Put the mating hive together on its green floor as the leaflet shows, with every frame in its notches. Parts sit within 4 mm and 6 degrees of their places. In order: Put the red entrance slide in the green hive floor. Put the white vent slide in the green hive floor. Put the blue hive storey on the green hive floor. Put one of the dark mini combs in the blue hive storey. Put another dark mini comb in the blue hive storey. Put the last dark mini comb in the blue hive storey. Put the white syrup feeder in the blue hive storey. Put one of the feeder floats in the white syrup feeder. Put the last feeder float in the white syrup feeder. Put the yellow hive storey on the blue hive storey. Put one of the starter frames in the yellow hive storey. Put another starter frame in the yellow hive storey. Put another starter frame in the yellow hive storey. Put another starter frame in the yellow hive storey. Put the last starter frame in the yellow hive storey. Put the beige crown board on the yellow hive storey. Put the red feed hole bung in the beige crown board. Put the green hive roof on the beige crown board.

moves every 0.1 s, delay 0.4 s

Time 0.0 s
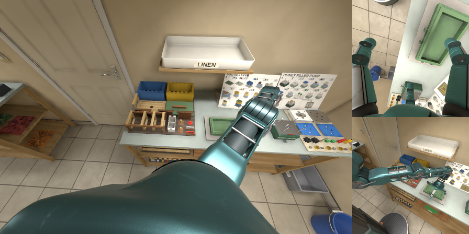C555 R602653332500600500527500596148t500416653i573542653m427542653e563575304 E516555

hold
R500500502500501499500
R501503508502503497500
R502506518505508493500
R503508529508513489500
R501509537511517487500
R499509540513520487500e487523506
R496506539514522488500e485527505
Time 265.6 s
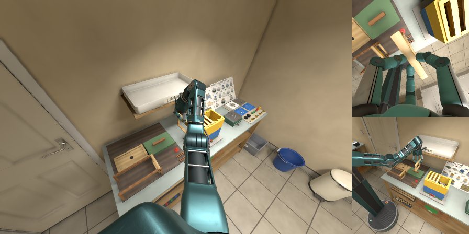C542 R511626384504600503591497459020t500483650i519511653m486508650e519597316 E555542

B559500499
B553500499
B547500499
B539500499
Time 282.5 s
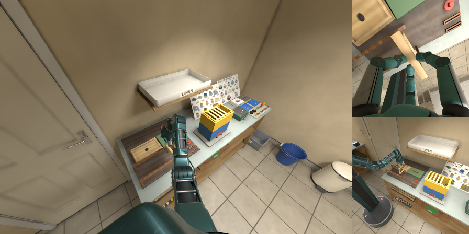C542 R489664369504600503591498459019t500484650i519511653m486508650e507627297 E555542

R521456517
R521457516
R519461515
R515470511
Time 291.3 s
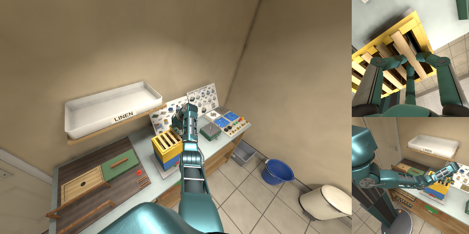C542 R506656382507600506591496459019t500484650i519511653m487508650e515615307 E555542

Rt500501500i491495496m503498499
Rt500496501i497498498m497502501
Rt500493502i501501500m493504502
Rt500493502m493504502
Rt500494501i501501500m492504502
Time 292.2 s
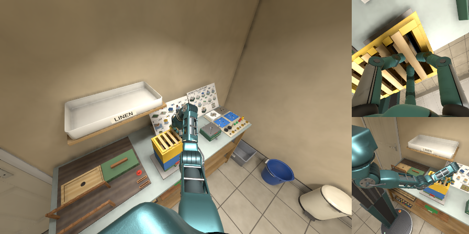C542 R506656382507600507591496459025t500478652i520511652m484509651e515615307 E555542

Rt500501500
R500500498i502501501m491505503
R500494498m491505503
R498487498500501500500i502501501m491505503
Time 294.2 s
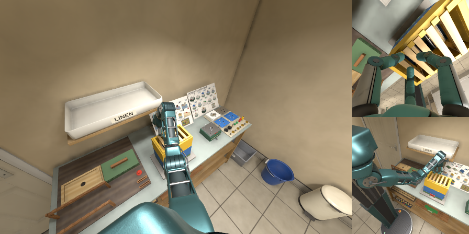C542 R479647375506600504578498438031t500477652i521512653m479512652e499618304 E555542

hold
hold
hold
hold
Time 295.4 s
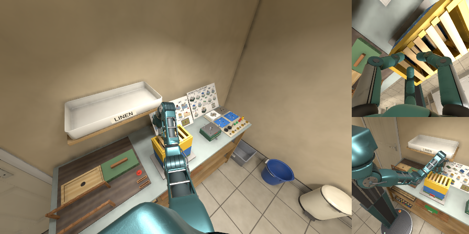C542 R479647375506600504578498438031t500477652i521512653m479512652e499618304 E555542

B473500500
R496498497500500500500 B464500501
B457500501
R497499498 B450500501
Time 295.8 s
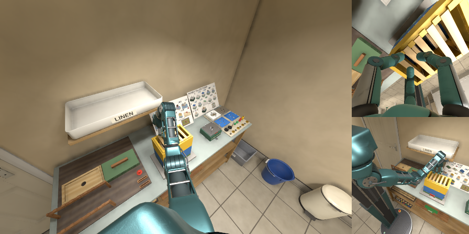C542 R478647375506600504578498438031t500477652i521512653m479512652e499618303 E555542

B443500500
B438500500
B435500500
B432500501
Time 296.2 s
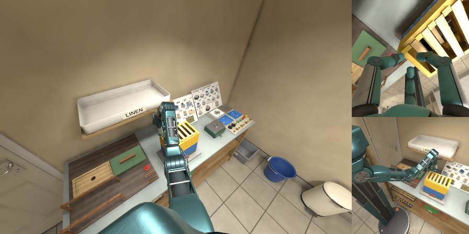C542 R478647375505600503578498438031t500477652i521512653m479512652e501618305 E555542

B430500501
B429500501
B429500501
B431500501
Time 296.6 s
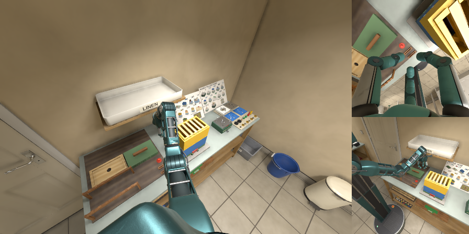C542 R478647375505600503578498438031t500477652i521512653m479512652e502618306 E555542

B435500501
B440500501
B445500500
B451500500
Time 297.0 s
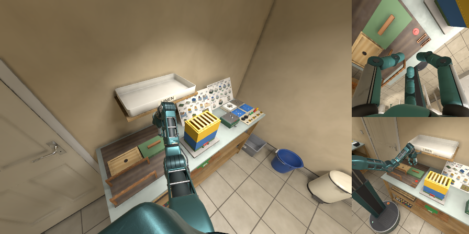C542 R479647375506600504578498438031t500477652i521512653m479512652e502618306 E555542

B458500500
B466500501
B475500500
B484500500
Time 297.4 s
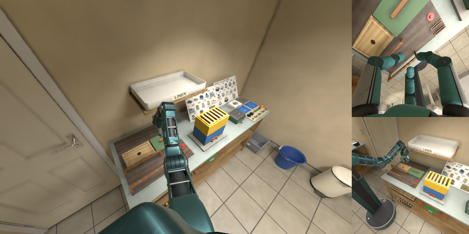C542 R479647375506600504578498438031t500477652i521512653m479512652e502618306 E555542

B493500500
hold
hold
R501502501
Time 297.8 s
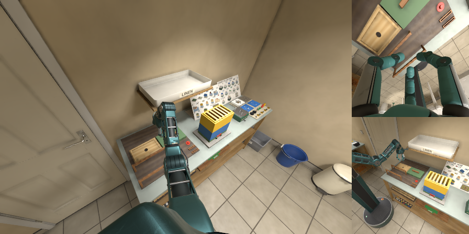C542 R479647375506600504578498438031t500477652i521512653m479512652e501618305 E555542

R499505499e500506500
R498511498e500513500
R499518499e500519500
R501523501e500522499
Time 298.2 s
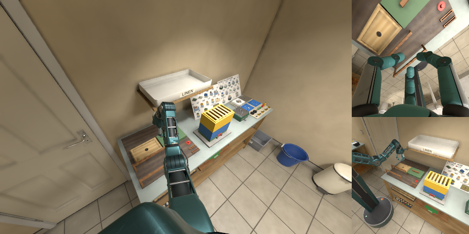C542 R478647375506600503578498438031t500477652i521512653m479512652e499618303 E555542

R501527501e500524499
R501526500e500524499
R500523500e500523499
R500522500e500522500
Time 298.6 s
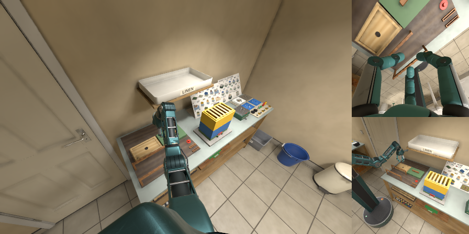C542 R479647375506600504578498438031t500477652i521512653m479512652e500617304 E555542

R500521500e500522500
R500522500e500522500
R500521500e500522500
R500522500e500522500
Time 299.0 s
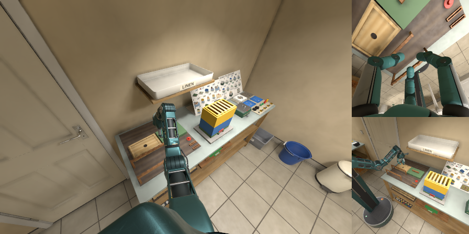C542 R478649375506600503578498438031t500477652i521512653m479512652e499617303 E555542

R500521500e500522500
R500521499e500522500
R500520499e500521500
R500516500e500519501
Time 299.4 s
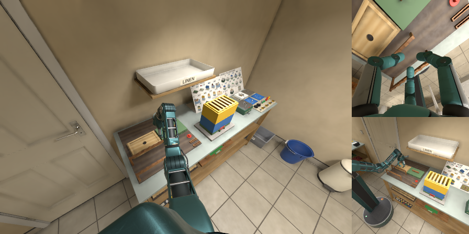C542 R478649375506600503578498438031t500477652i521512653m479512652e499617303 E555542

R500510500e500513502
R500503500
hold
hold
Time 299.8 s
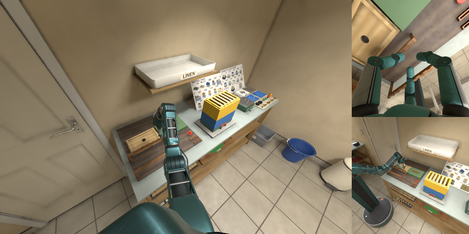C542 R479648375506600503578498438031t500477652i521512653m479512652e499618303 E555542

hold
hold
R489503500500502500500t500495500i504502500m497502500
R476506500499505501500t500490500i509505500m492505500
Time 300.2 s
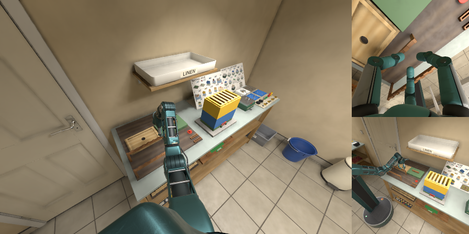C542 R478647375506600504578498438031t500477652i521512653m479512652e499618304 E555542

R461508499499507502500t500485500i513508500m487507500
R452510499498509502500t500483500i515509500m485509500
R449511499498510502500t500482500i516509500m484509500
R453511499499510501500t500482500i516510500m483510500
R464511499499507501500t500486500i513507500
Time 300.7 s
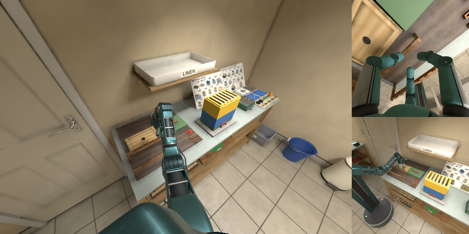C542 R473648375505600503576498435038t500472653i524514653m476514652e496618303 E555542

R476513499500505502500m492505500
R488521499501504502500
R495530499501504502500
R499533499501503501500
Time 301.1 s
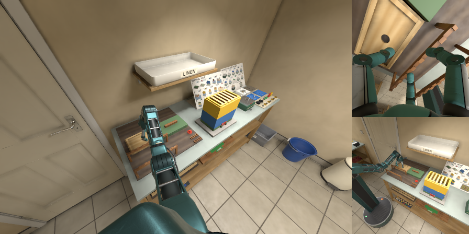C542 R454653374503600499567497425080t500451653i541524653m459524653e486614303 E555542

R499531499501503501500
R499525499
R499517500
R500509500
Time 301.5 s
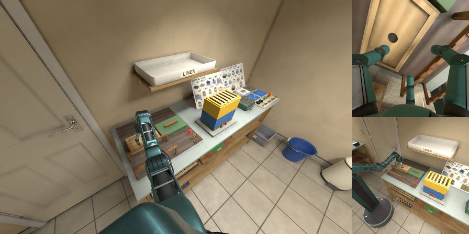C542 R446661374501600499561499421097t500443653i549528653m451528653e483615301 E555542

hold
hold
hold
R501502501
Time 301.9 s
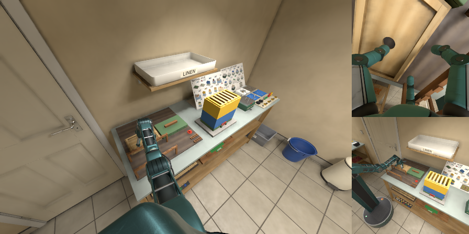C542 R446672374500600500559500419097t500443653i549528653m451528653e483617299 E555542

R501505502500500501500
R501508501
R500512500
R500513500
R500511500
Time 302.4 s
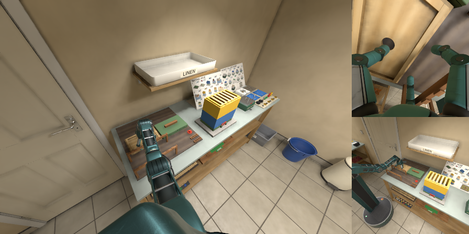C542 R446673374500600500559500420097t500443653i549528653m451528653e483617299 E555542

R500506500
hold
hold
hold
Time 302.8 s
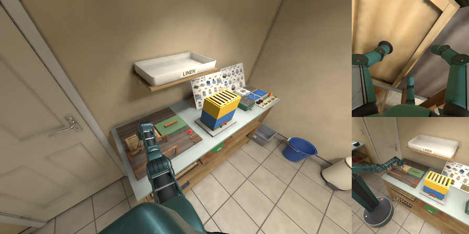C542 R446678374499600500559500420097t500443653i549528653m451528653e483617300 E555542

Rt500517500i493496500m508496500
hold
Rt500516500
Rt500516498i495497499m505497500
Rt500519497i492495499m507496500
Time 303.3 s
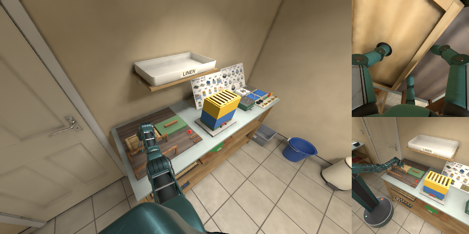C542 R446679374499600500559500420097t500443653i549528653m451528653e483617300 E555542

Rt500520496i489494499m510494499
Rt500520496i488493499m512493499
hold
hold
hold
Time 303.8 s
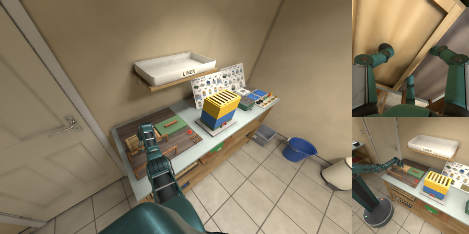C542 R446679374499600500559501420082t500455654i545526653m456526653e483617300 E555542

hold
R500501499
hold
hold
R500497499
R500494499
R500494500
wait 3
R501488500
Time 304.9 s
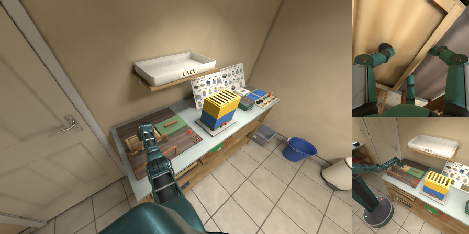C542 R446679374499600499559500420082t500455654i544526653m456525653e483617299 E555542

R503476499501498500500
R505463498501497500500
R509456498500496500500
R517453505500497500500
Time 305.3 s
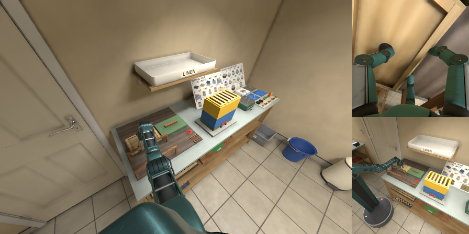C542 R446678374499600499559500420082t500455654i544526653m456525653e483617299 E555542

R524456512500498500500
R528458517
R530458517
R536464510
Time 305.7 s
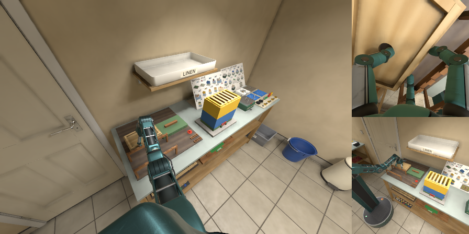C542 R448664373499600500562501422082t500454654i544526653m456525653e485618299 E555542

R541469504
R545472501
R546473500
R546474500
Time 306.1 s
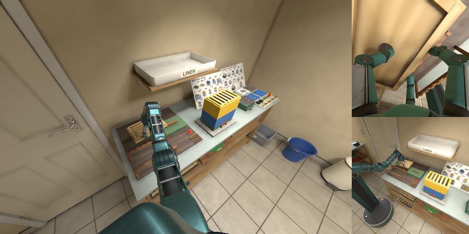C542 R459646380499600500564501423082t500455654i544526653m456525653e489610306 E555542

R546474500
R546473500
R545474500499501500500
R546473500
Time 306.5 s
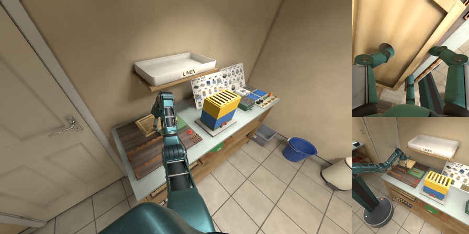C542 R478634381499600500564501423082t500455654i544526653m456525653e499608310 E555542

R546474500
R544474500
R540476500501501500500
R531481500
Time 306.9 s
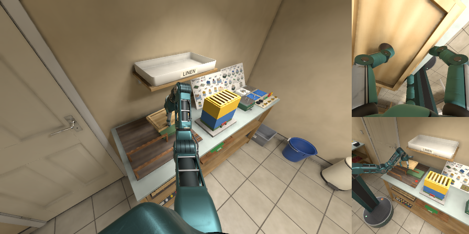C542 R497623381499600500563500423082t500455654i544526653m456525653e510603313 E555542

R521487499
R510493499
hold
hold
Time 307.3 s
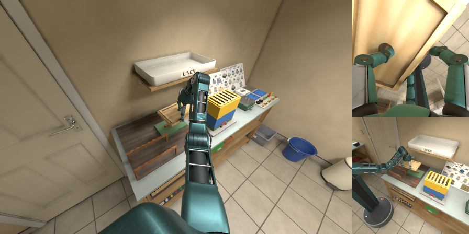C542 R514613381499600499563500422082t500455654i544526653m456525653e521595316 E555542

hold
R500500500
B502500500
B510500500
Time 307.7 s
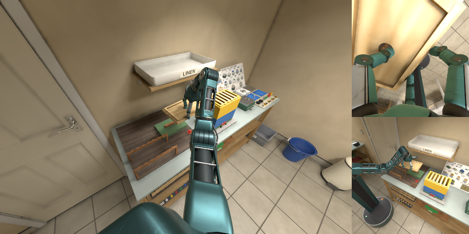C542 R522609381499600500563500422082t500455654i544526653m456525653e525592316 E555542

B522500500
B535500499
B545500499
B554500499
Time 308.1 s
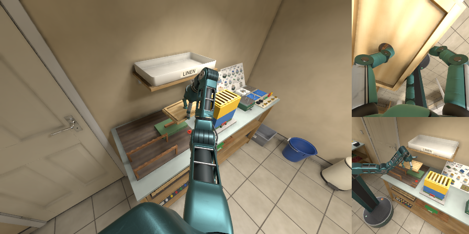C542 R522609382500600500563500422082t500455654i544526653m456525653e525592316 E555542

B560500499
B564500499
B566500499
B566500499
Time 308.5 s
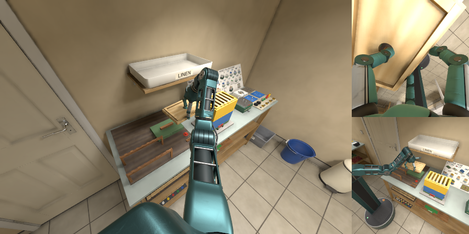C542 R522609382500600500563500422082t500455654i544526653m456525653e528592319 E555542

B563500498
B558500498
B551500499
B542500499
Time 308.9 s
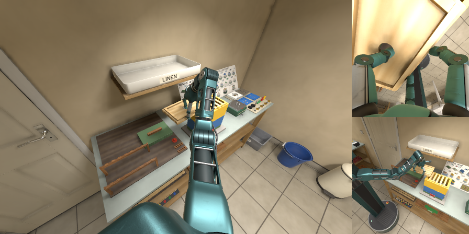C542 R522609382500600500562500422082t500455654i544526653m456525653e525592316 E555542

B531500499
B520500500
B509500500
hold
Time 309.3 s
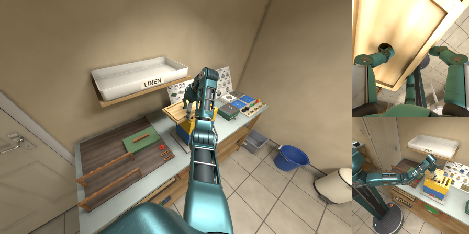C542 R522609381499600500563500422082t500455654i544526653m456525653e524592316 E555542

hold
hold
R501499500
hold
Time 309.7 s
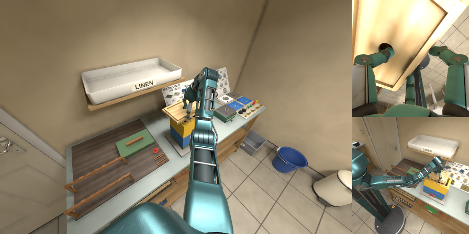C542 R522609381499600500563500422082t500455654i544526653m456525653e524592316 E555542

hold
hold
hold
hold
